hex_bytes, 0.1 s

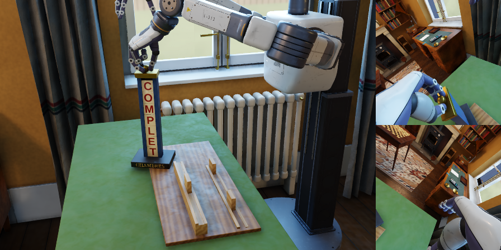R -177 137 1301, 0 100 0, -98 0 -21, 96, tips 15 -12 123, 21 106 124, 4 106 125, -13 107 122, -28 104 102. L -134 268 1084, 1 98 21, 99 2 -10, 10, tips 15 -34 124, 25 -60 126, 6 -57 125, -10 -43 56, -22 -42 51. Camera 607, -1 39 92, 100 3 0

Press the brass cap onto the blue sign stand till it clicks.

7FF80080080080080000080080080080080080080080080080080080080080080081D80380B8047C480AFFF800800800800800800800800800800800800800800800
